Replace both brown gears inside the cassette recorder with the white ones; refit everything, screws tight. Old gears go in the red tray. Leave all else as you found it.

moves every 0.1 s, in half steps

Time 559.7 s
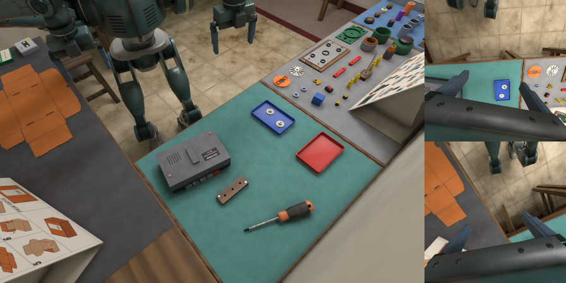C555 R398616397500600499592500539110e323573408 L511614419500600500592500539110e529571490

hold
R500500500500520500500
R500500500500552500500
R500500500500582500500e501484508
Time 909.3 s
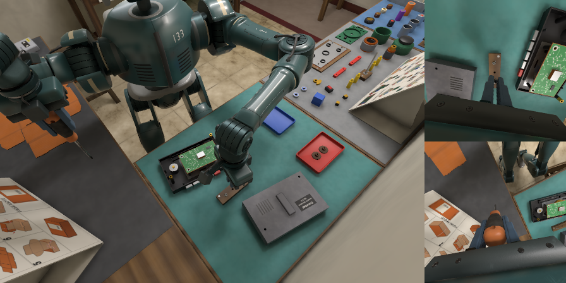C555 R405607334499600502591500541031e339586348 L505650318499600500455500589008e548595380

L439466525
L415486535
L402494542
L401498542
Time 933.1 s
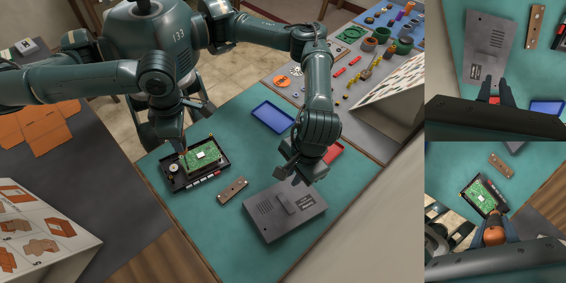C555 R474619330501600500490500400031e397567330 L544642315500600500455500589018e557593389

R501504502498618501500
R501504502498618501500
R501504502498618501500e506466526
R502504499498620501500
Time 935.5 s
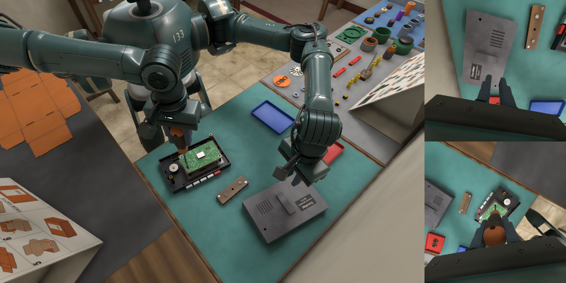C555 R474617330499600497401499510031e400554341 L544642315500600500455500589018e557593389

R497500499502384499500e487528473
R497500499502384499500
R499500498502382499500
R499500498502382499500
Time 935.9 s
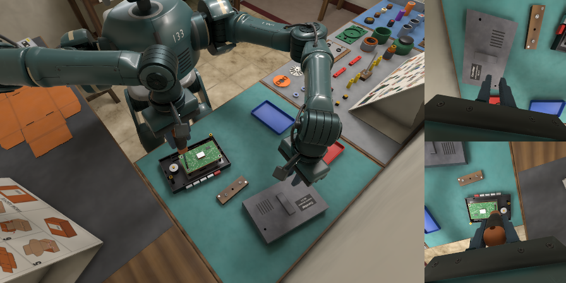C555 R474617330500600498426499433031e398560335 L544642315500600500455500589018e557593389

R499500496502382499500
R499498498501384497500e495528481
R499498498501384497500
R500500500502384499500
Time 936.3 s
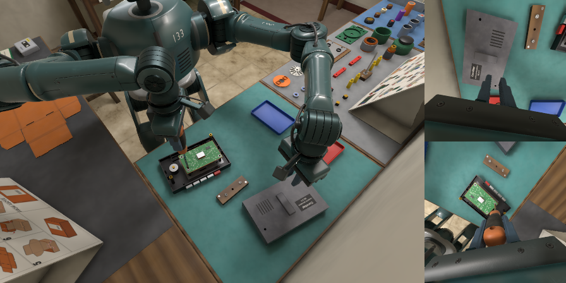C555 R474617330502600500500500400031e397567330 L544642315500600500455500589018e557593389

R501502497500382500500e505528485
R501500497500382500500
R502498499502384499500
R502500499502384499500
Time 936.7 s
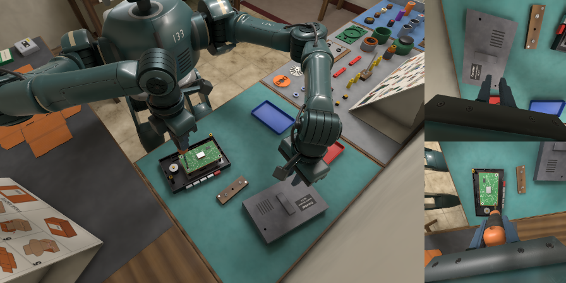C555 R474617330501600501574501433031e398573327 L544642315500600500455500589018e557593389

R504500499502382499500e511522489
R504500500502384499500
R503500501502382499500
R501500502500384500500
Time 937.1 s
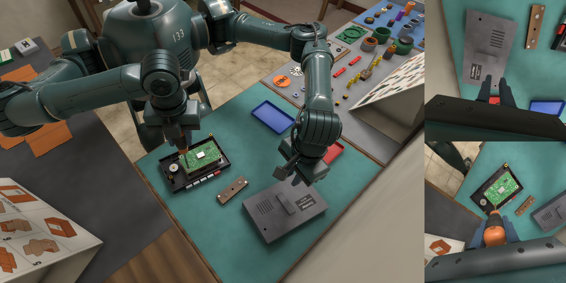C555 R474617330499600502599501511031e401578325 L544642315500600500455500589018e557593389

R501500502500394500500e507512497
R503500501502412499500e502488506
R503498501502446499500
hold
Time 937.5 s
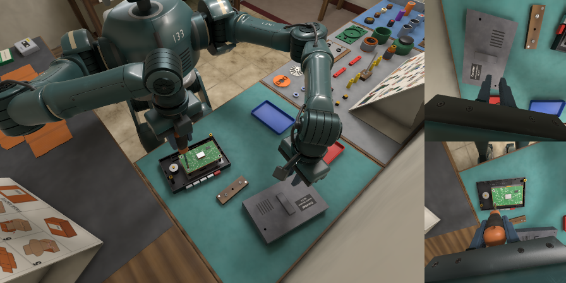C555 R475617330498600502581501559031e402578325 L544642315500600500455500589018e557593389

R500500500
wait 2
R498500501
R498502501497500499500
R498508501
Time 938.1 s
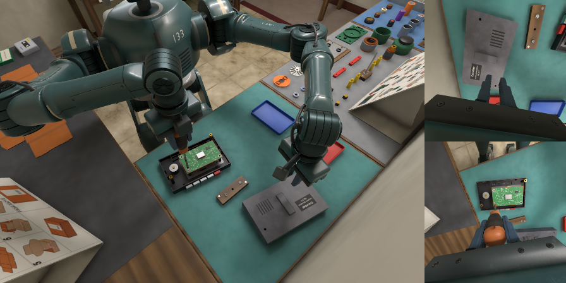C555 R475618330498600501581501559031e401578325 L544642315500600500455500589018e557593389

R500514500500506500500
R499512498501534502500
R499506498500568500500
R497504499498594501500e488478509
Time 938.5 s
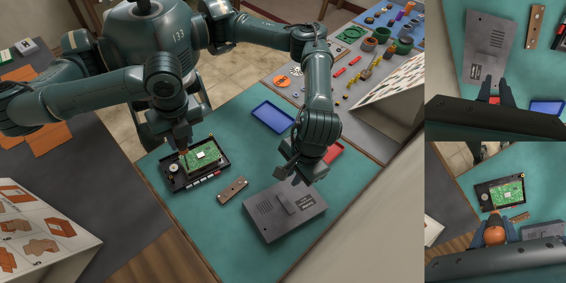C555 R475619330498600502592501538031e401578325 L544642315500600500455500589018e557593389

R497504499498610501500
R497504499498616501500
R497504499500618500500
R498504501500618500500e490474512
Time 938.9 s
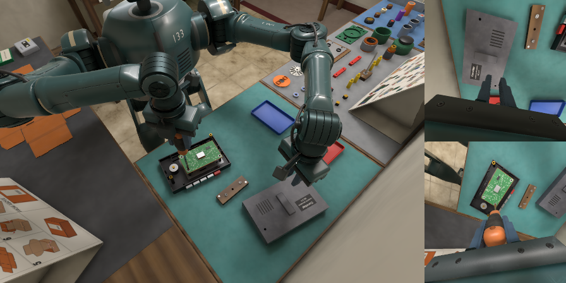C555 R474619330500600502592501460031e398573327 L544642315500600500455500589018e557593389

R498504501499618503500
R499504503499620503500
R499504503498618501500
R499504503498616501500e496468519
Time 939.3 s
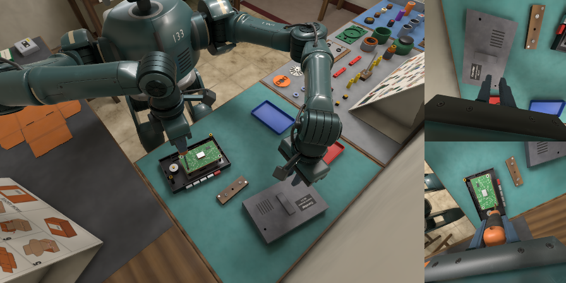C555 R474619330501600500531500405031e397567330 L544642315500600500455500589018e557593389

R501504502500616500500
R501504502500618500500
R501504502498618501500e505466524
R503504501498618501500
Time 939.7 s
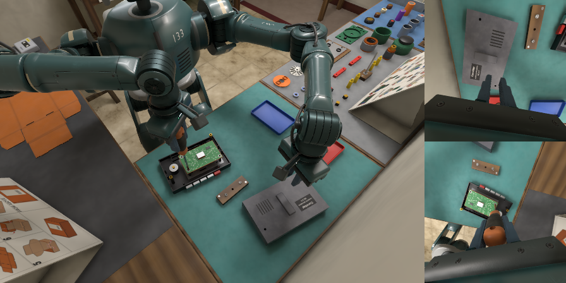C555 R473619330502600499451500413031e397561334 L544642315500600500455500589018e557593389

R503504501498618501500
R503504501500616500500e511466530
R503504501498618501500
R504504500498618501500
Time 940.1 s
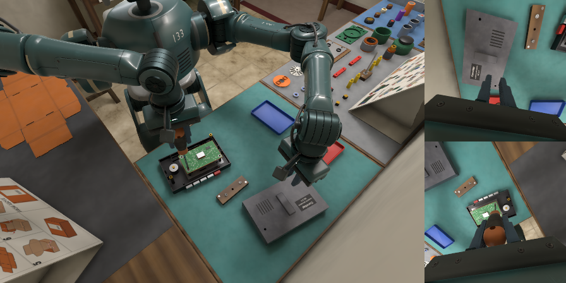C555 R474619330501600497402500479031e399554340 L544642315500600500455500589018e557593389

R504504499498616501500
R504504499498616501500e521468537
R504504499498614501500
R501504497498606501500e516482524
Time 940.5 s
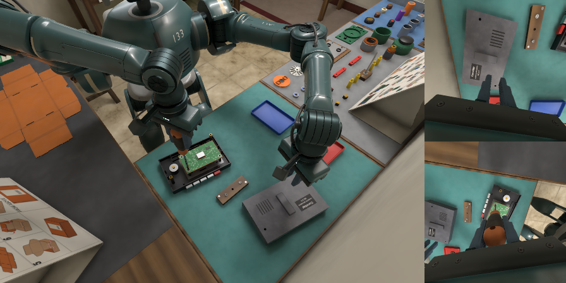C555 R474619330499600497418500557031e403547347 L544642315500600500455500589018e557593389

R501504497498590501500
R501504497500554500500
R502504499498522501500
hold
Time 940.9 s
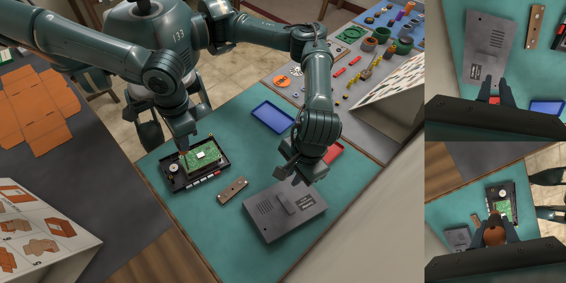C555 R474619330498600498450501586031e405546350 L544642315500600500455500589018e557593389

hold
R499496498
R500490500500494500500
R500488500500464500500
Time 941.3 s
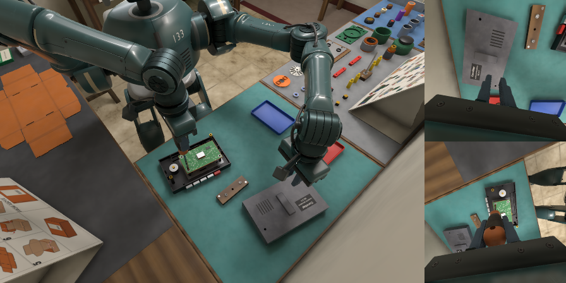C555 R474618330498600498449501586031e404546350 L544642315500600500455500589018e557593389

R498494501500432500500
R498500501502404499500
R498500501502392499500
R498500501502386499500
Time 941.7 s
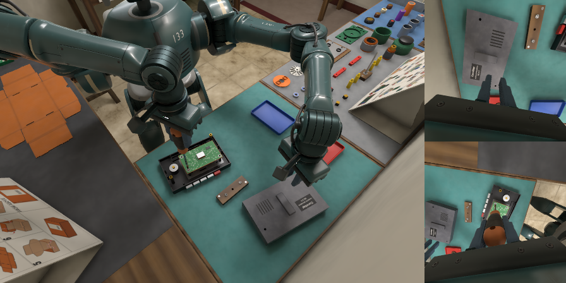C555 R474617330499600497409500541031e401550344 L544642315500600500455500589018e557593389

R498500501500382500500
R497500499500384500500
R497500499502384499500
R497500499502382499500e487532473
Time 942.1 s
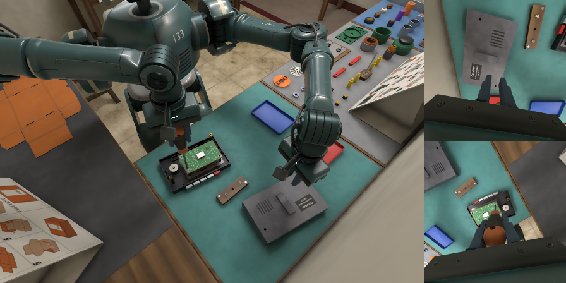C555 R474617330500600497409499459031e398557337 L544642315500600500455500589018e557593389

R499500498501384497500
R499500498502382499500
R499500498502382499500e497530480
R501500497502384499500
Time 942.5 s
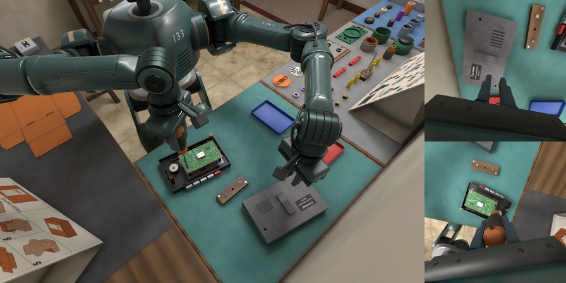C555 R473618330501600499469499405031e397564332 L544642315500600500455500589018e557593389

R502498499500384500500
R501500497500384500500
R501500497501382497500e502526484
R502500499502384499500
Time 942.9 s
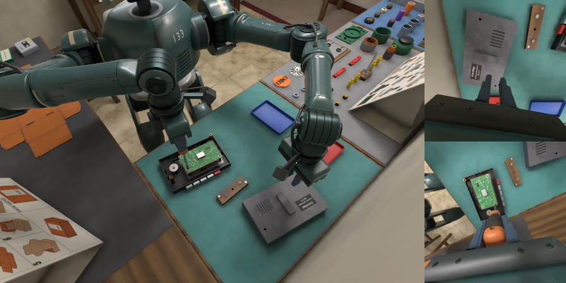C555 R474618330501600500550500414031e397570328 L544642315500600500455500589018e557593389

R502500499502384499500
R503500501500382500500
R502500499502382499500e510522492
R503498501500382500500
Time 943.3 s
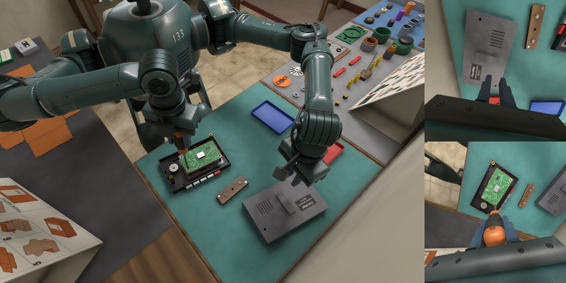C555 R474618330500600502598501479031e399576326 L544642315500600500455500589018e557593389

R503500501502384499500
R503500501500394500500
R501500502500412500500e507512495
R501498502500448500500
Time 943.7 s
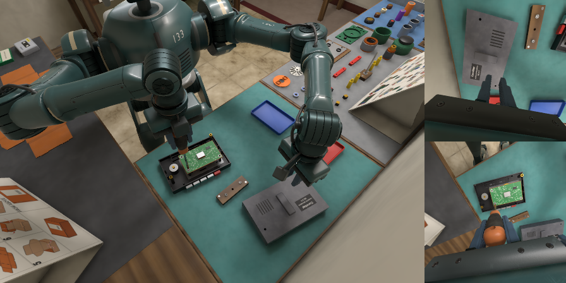C555 R475618330498600501586501551031e402580325 L544642315500600500455500589018e557593389

R500500500500480500500
hold
hold
R500508500
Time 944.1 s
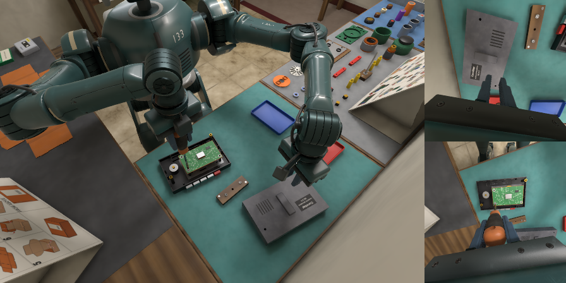C555 R475618330498600501581501559031e402580324 L544642315500600500455500589018e557593389

R498514501500506500500
R498512501500534500500
R499506498500568500500
R499504498500596500500
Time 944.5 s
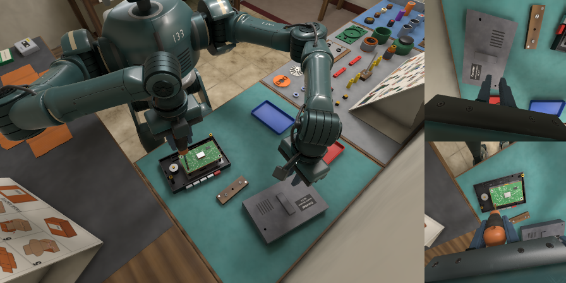C555 R474619330499600501592501538031e401580324 L544642315500600500455500589018e557593389

R497504499500610500500e488476509
R497504499500616500500
R498504501501616502500
R498504501501618502500
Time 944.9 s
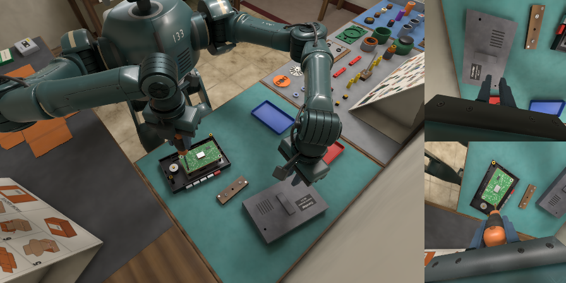C555 R474619330500600502592501460031e399575326 L544642315500600500455500589018e557593389

R499504503498618501500
R499504503500618500500e492472514
R501504502500618500500
R501504502500618500500
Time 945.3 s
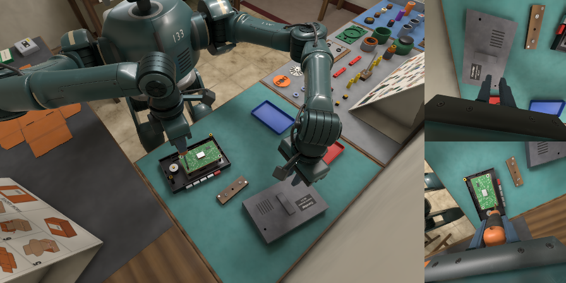C555 R473619330501600501532500405031e397570329 L544642315500600500455500589018e557593389

R501504502500618500500e498470518
R501504502500618500500
R501504502500618500500
R503504503498618501500
